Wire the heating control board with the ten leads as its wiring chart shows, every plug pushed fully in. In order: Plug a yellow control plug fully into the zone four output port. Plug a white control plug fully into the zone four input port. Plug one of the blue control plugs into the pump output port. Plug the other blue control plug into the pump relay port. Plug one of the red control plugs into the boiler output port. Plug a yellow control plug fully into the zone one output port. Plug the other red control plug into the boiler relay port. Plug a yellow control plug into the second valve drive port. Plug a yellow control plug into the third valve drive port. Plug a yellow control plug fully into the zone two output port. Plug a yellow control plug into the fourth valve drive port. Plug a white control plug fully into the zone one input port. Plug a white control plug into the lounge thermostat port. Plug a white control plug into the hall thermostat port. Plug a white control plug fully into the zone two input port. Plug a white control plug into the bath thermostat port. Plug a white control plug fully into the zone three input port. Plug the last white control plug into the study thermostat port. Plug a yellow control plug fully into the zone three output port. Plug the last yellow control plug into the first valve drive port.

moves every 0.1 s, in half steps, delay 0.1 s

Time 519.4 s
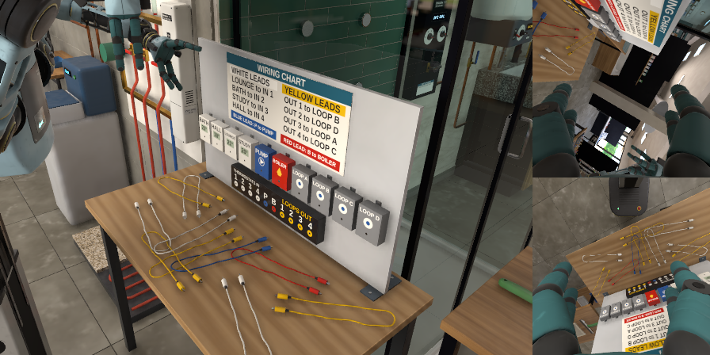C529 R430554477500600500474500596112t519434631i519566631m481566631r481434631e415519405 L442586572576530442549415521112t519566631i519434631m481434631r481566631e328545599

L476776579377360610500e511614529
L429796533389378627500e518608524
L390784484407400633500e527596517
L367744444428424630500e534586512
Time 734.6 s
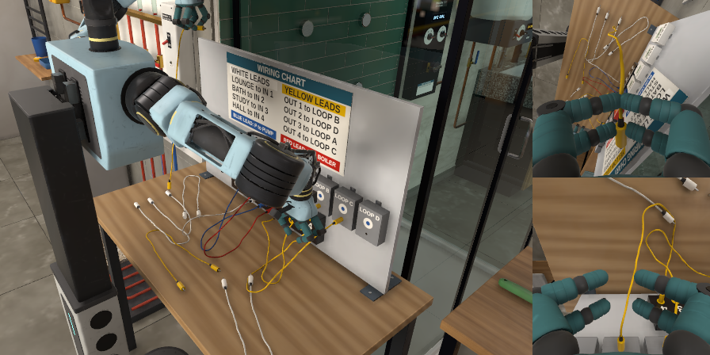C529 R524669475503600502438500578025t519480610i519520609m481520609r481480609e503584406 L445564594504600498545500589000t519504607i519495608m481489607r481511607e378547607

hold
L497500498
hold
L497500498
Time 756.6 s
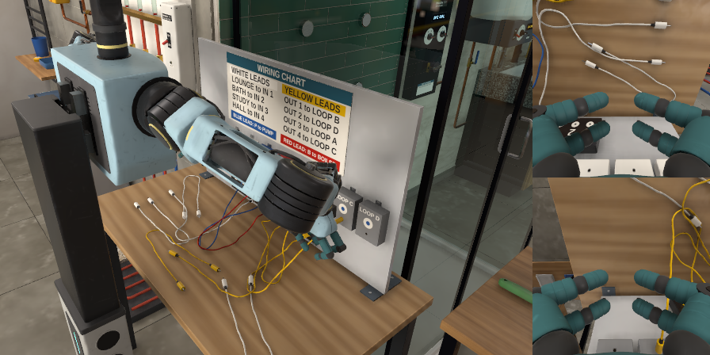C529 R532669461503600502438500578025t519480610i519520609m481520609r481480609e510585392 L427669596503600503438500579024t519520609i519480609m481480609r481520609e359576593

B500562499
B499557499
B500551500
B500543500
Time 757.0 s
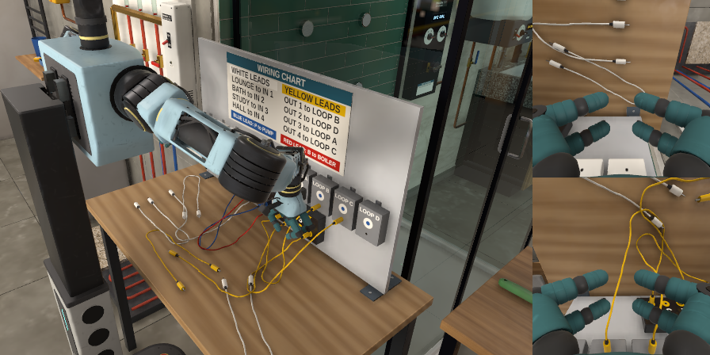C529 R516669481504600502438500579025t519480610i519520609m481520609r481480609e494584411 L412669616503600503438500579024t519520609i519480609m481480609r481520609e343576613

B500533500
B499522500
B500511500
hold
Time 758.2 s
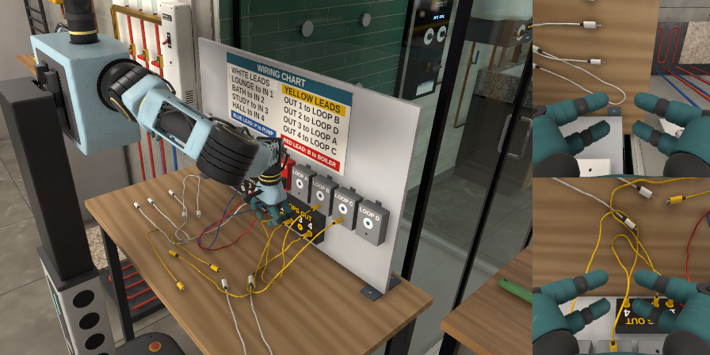C529 R505669493504600502436500577025t519480610i519520609m481520609r481480609e484585423 L402669627503600503438500579024t519520609i519480609m481480609r481520609e334576624

R406536528497432500500
R389540534497420500500
R378544538497412500500
R375546539497408500500
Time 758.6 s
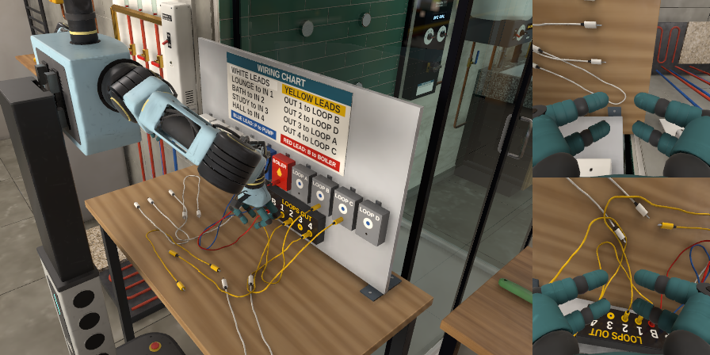C529 R493675497503600502415501552025t519480610i519520609m481520609r481480609e485590425 L402669627503600503438500579024t519520609i519480609m481480609r481520609e334576624

R375546539497408500500
R375546539497408500500
R372546539497408500500
R372546539497408500500
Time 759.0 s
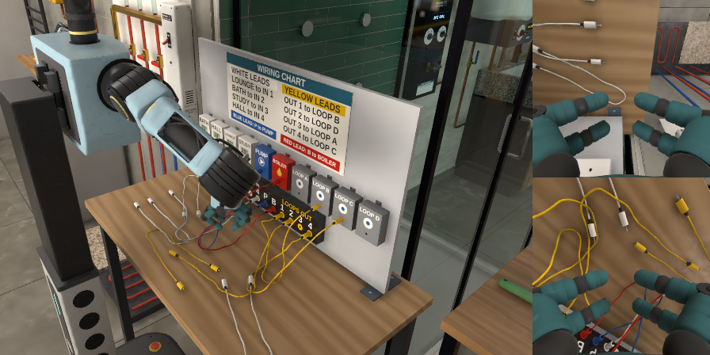C529 R473682503502600501400502504025t519480610i519520609m481520609r481480609e484602431 L402669627503600503438500579024t519520609i519480609m481480609r481520609e334576624

R373544538497408500500
R375546539497408500500
R375552539497408500500
R379562537497412500500
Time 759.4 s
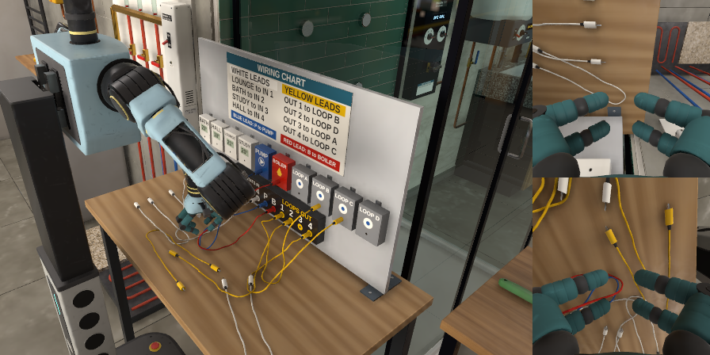C529 R453690509502600500411501454025t519480610i519520609m481520609r481480609e481615441 L402669627503600503438500579024t519520609i519480609m481480609r481520609e334576624

R404580528497430500500
R434592519499452502500
R465586508500474500500
R484566500
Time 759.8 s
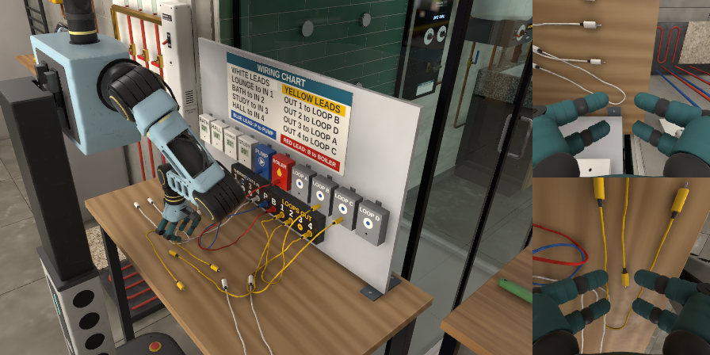C529 R437702515502600498437500422025t519480610i519520609m481520609r481480609e475625454 L402669627503600503438500579024t519520609i519480609m481480609r481520609e334576624

R495538496
hold
hold
hold
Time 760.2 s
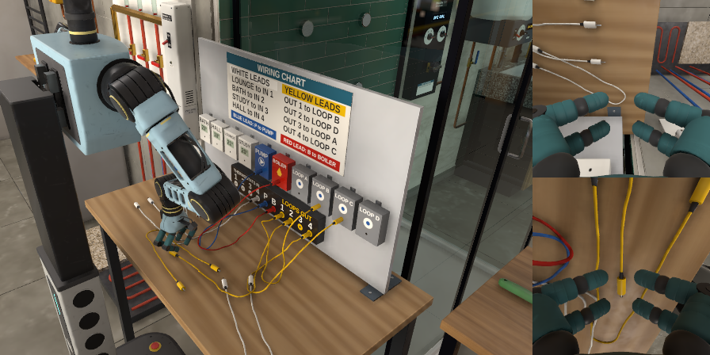C529 R435710515502600499442500419025t519480610i519520609m481520609r481480609e473628456 L402669627503600503438500579024t519520609i519480609m481480609r481520609e334576624

hold
hold
hold
R501500496
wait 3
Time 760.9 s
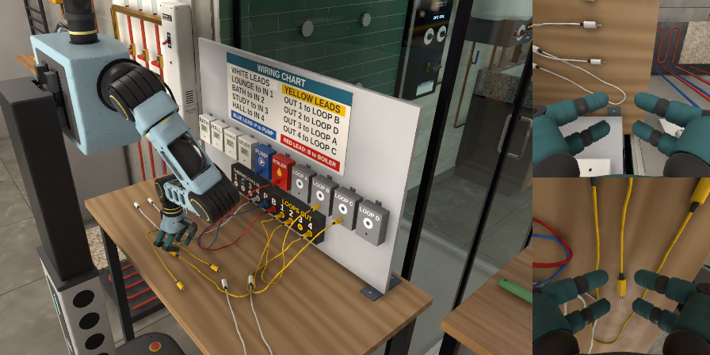C529 R435710515502600499441500419025t519480610i519520609m481520609r481480609e473628456 L402669627503600503438500579024t519520609i519480609m481480609r481520609e334576624

hold
R500508497
R501518498
R502536497
R502548497
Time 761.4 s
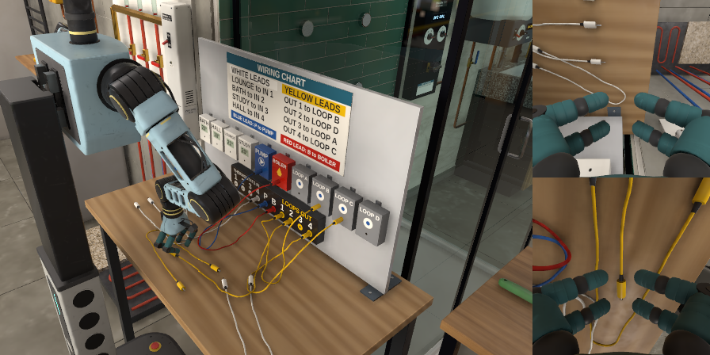C529 R435712515502600499441500419025t519480610i519520609m481520609r481480609e473628456 L402669627503600503438500579024t519520609i519480609m481480609r481520609e334576624

R502554497
R501548496
R501538496
R500524497
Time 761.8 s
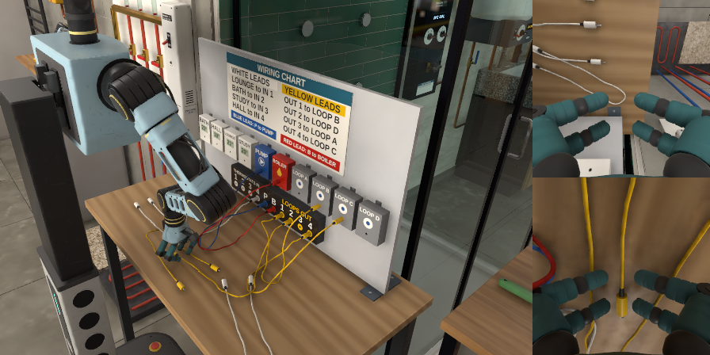C529 R436720515502600498441500419025t519480610i519520609m481520609r481480609e471630458 L402669627503600503438500579024t519520609i519480609m481480609r481520609e334576624

R500514500502500501500
hold
Rm500501501
Rr500499501
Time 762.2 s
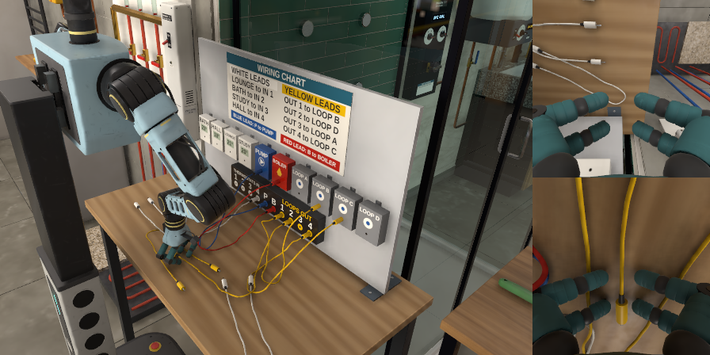C529 R436722515501600499441500419024t519480609i519520609m481519608r481481608e470630459 L402669627503600503438500579024t519520609i519480609m481480609r481520609e334576624

Ri500499500
hold
Rt500505500i500495500m500496501r500504501
hold
Rt500505500i500495500m500496501r500504501
R501504496t500505500i500495500m500496501r500504501
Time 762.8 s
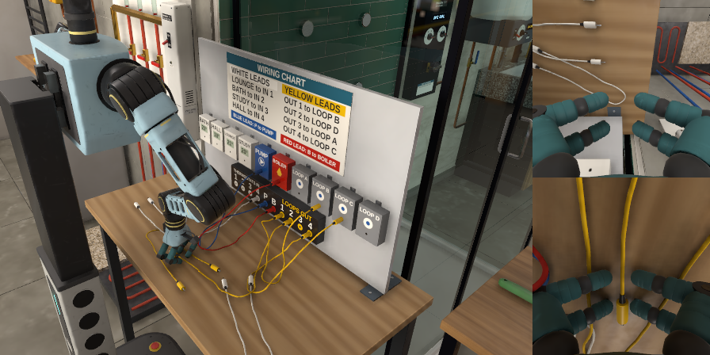C529 R436722515501600499442500419016t519484609i519516609m481516608r481484608e470630458 L402669627503600503438500579024t519520609i519480609m481480609r481520609e334576624

Rt500505501i500495501m500496501r500504501
Rt500505501i500495501m500496501r500504501
Rt500505500i500495500m500501501r500499501
Rt500505500i500495500
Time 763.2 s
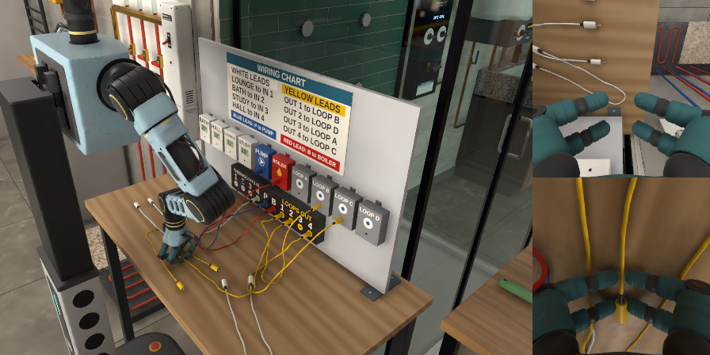C529 R436722515501600499442500419005t519490609i519511609m481513609r481487609e470630458 L402669627503600503438500579024t519520609i519480609m481480609r481520609e334576624

Rt500505500i500495500
Rt500505500i500495500
Rt500505500i500495500
Rt500503498i500495497m500495498r500505498
Rt500508492i500487489m500487491r500513491
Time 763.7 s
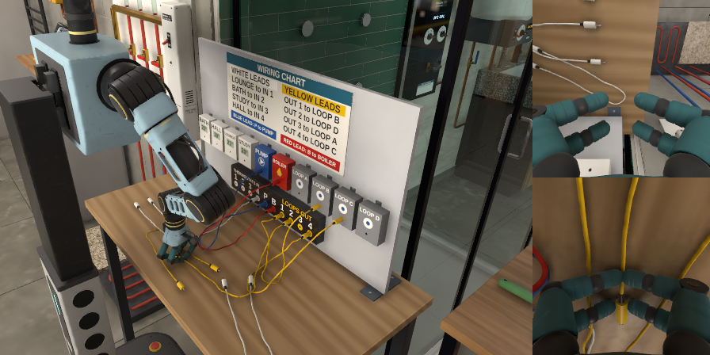C529 R436722515502600499441500419000t519495610i519508610m481514609r481486609e470630458 L402669627503600503438500579024t519520609i519480609m481480609r481520609e334576624

Rt500512488i500481482m500481484r500519484
Rt500513487i500480480m500481483r500519483
Ri500481482m500482485
Rt500512489r500518485
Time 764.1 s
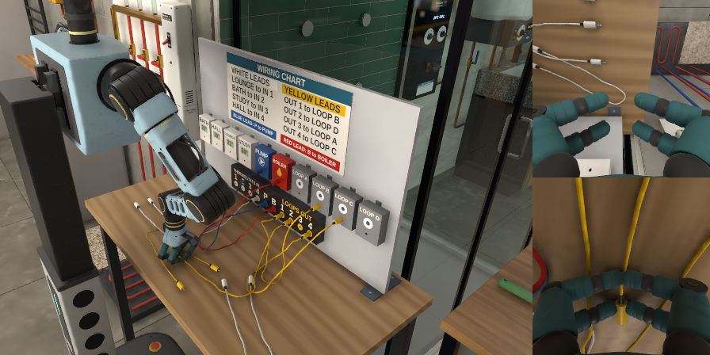C529 R436722515502600499441500419000t519495608i519507608m481511607r481489607e470630459 L402669627503600503438500579024t519520609i519480609m481480609r481520609e334576624

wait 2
R500488497502500501500
R501472498502500504500
R506438499505502507500
R516406500507506508500
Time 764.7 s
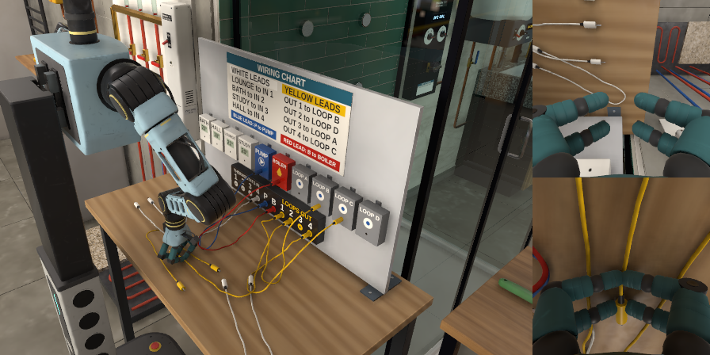C529 R436721515501600500441500419000t519495608i519507608m481511607r481489607e471630458 L402669627503600503438500579024t519520609i519480609m481480609r481520609e334576624

R538378500505512507500
R561362500502518504500
R582356499502522501500
R595360493500528500500
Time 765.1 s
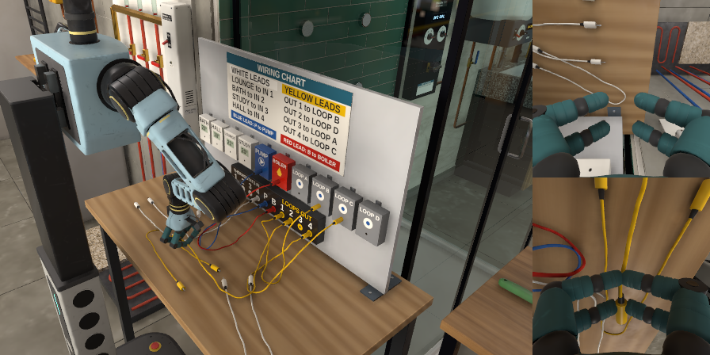C529 R440704515497600503437500422000t519495608i519507608m481511607r481489607e477623451 L402669627503600503438500579024t519520609i519480609m481480609r481520609e334576624

R613382477500540500500
R629408459499552502500
R643440442499564502500
R651462431500570500500
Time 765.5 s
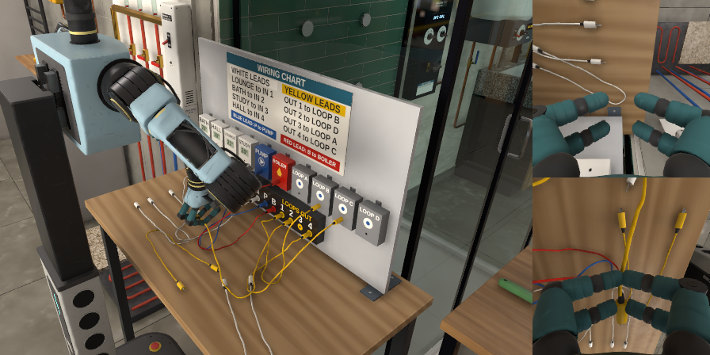C529 R457684513497600504423500436000t519496608i519507608m481511607r481489607e485610442 L402669627503600503438500579024t519520609i519480609m481480609r481520609e334576624

R655476424498574499500
R656482422500576497500
R656482422498576499500
R656482422501576498500
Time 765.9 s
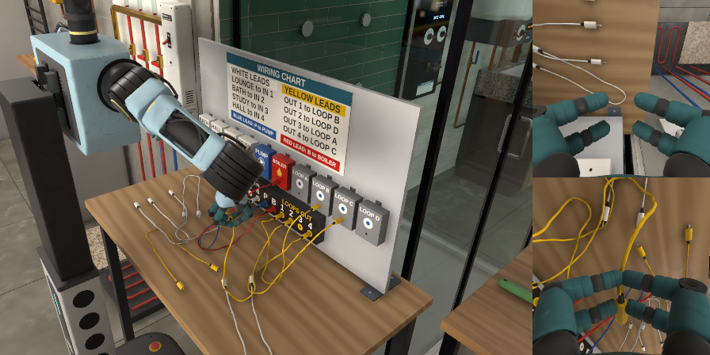C529 R481679502499600504405500470000t519496608i519507608m481511607r481489607e486595430 L402669627503600503438500579024t519520609i519480609m481480609r481520609e334576624

R656482422501576498500
R656484422500576497500
R656484422498576499500
R656482422498576499500
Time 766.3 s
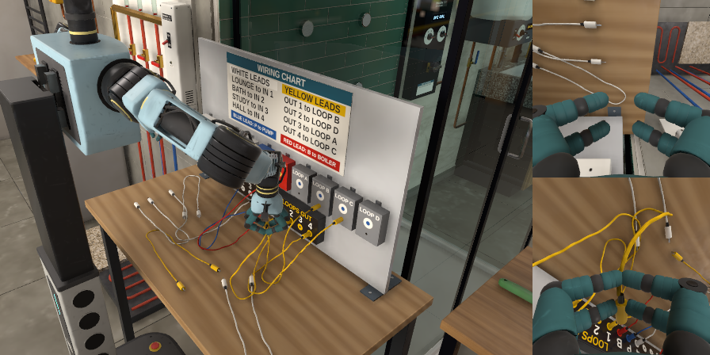C529 R506677490500600504401500512000t519496608i519506608m481511607r481489607e485585424 L402669627503600503438500579024t519520609i519480609m481480609r481520609e334576624

R655482421498576499500
R653482422498576499500
R653484422498576499500
R647486427498572499500
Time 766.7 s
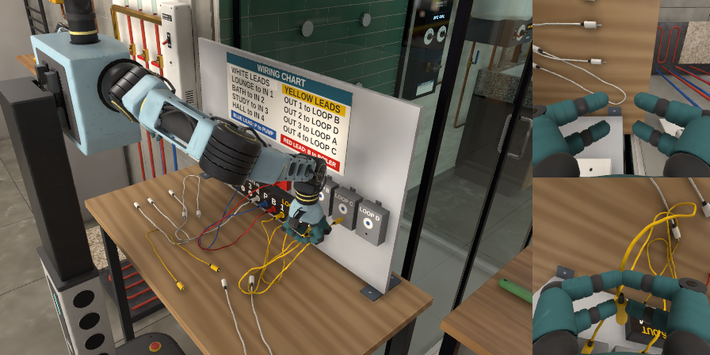C529 R532674478501600503414500552000t519496608i519506608m481511607r481489607e486585425 L402669627503600503438500579024t519520609i519480609m481480609r481520609e334576624

R623496457496554499500
R591506491496532499500e532542569
R557512515496514499500e529532564
R532510520
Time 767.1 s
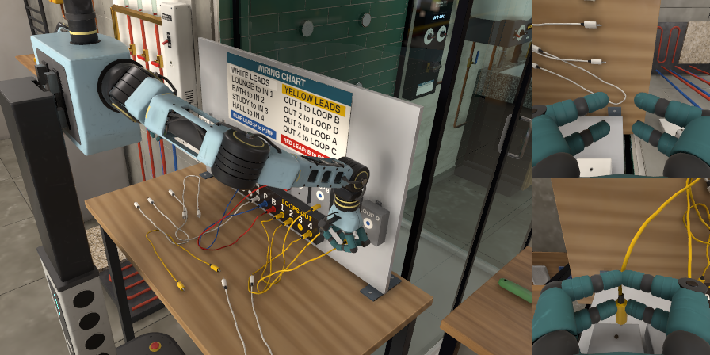C529 R553673469501600502436499577000t519496608i519506608m481511607r481489607e490591433 L402669627503600503438499579024t519520609i519480609m481480609r481520609e334576624

hold
hold
hold
hold
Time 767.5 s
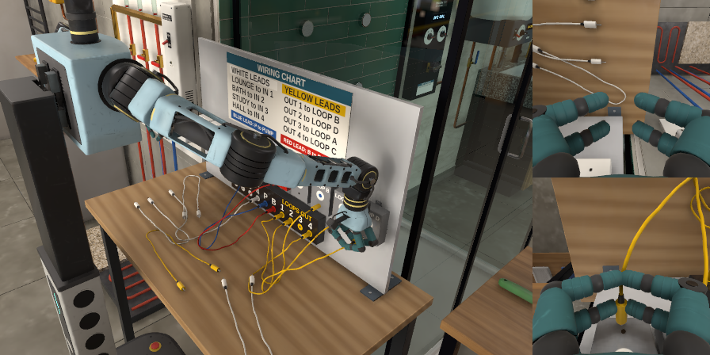C529 R557675472501600501438500578000t519496608i519506608m481511607r481489607e492593438 L402669627503600503438500579024t519520609i519480609m481480609r481520609e334576624

hold
hold
hold
R497498500
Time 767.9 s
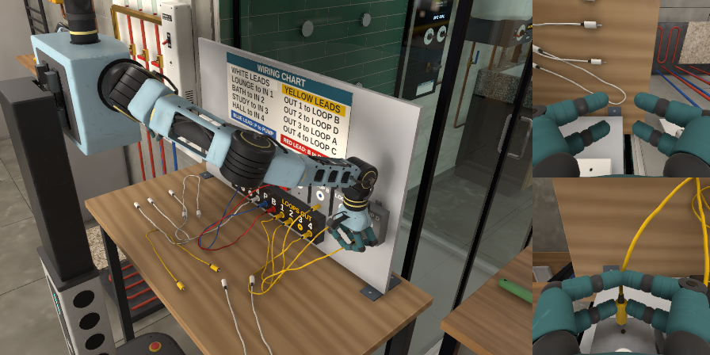C529 R557675472502600500437501578000t519496608i519506608m481511607r481489607e492593438 L402669627503600503438500579024t519520609i519480609m481480609r481520609e334576624

R497498500
R497498500
hold
R497498500
hold
R497498500502500501500
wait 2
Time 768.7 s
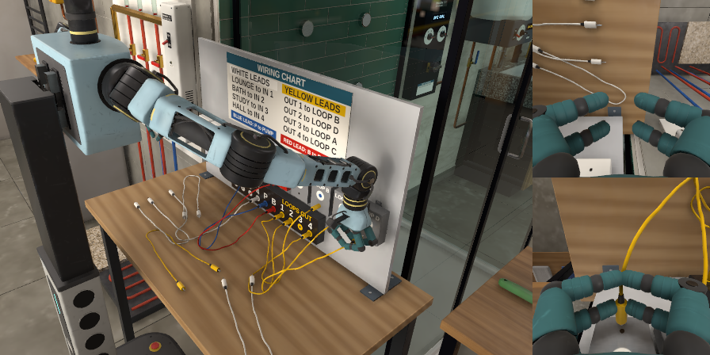C529 R557675472502600501437500578000t519496608i519506608m481511607r481489607e492593438 L402669627503600503438500579024t519520609i519480609m481480609r481520609e334576624

R500498503
R503498505499500502500
R505498507
R507498508
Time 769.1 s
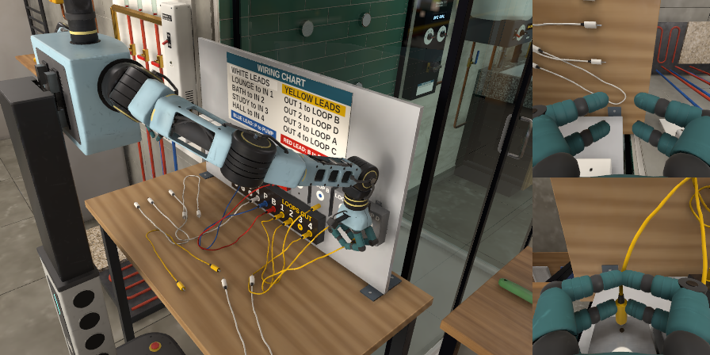C529 R558675473501600501437500578000t519496608i519506608m481511607r481489607e492594439 L402669627503600503438500579024t519520609i519480609m481480609r481520609e334576624

R508498509
R508498509
R508498509
R507498508
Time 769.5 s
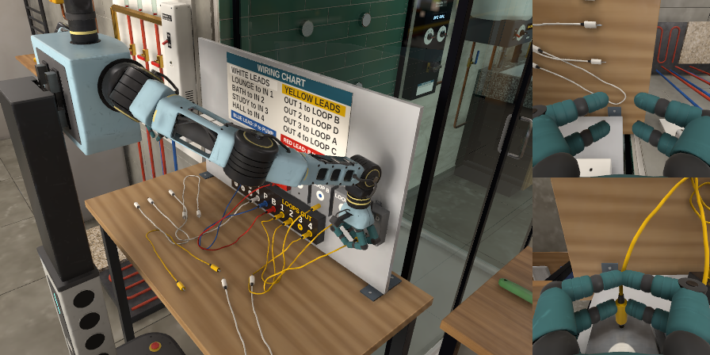C529 R559675474500600500437500578000t519496608i519506608m481511607r481489607e493595442 L402669627503600503438500579024t519520609i519480609m481480609r481520609e334576624

R509498507
R511498511
R514498514
R516498515
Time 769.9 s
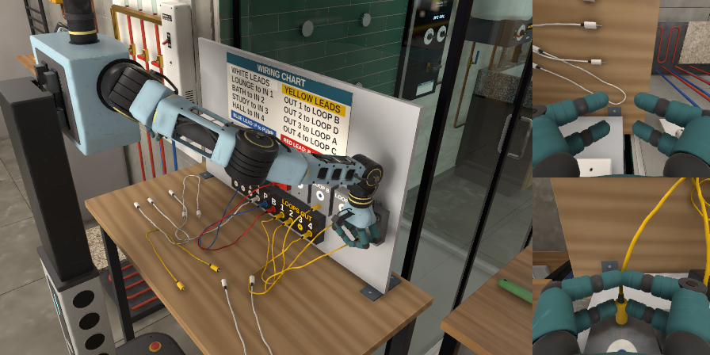C529 R560675475500600500437500578000t519496608i519506608m481511607r481489607e494595444 L402669627503600503438500579024t519520609i519480609m481480609r481520609e334576624

hold
hold
R502498504
R494498498
